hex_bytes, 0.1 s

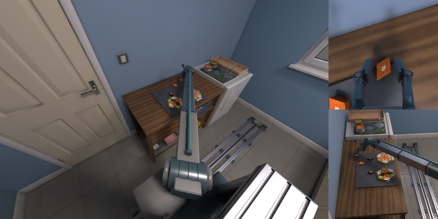R 204 739 1183, -19 75 63, 96 0 28, 47. Base. Camera 1629, 0 75 66, 100 0 0

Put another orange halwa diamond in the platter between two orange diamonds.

7DA7FF82A800800800826800800800
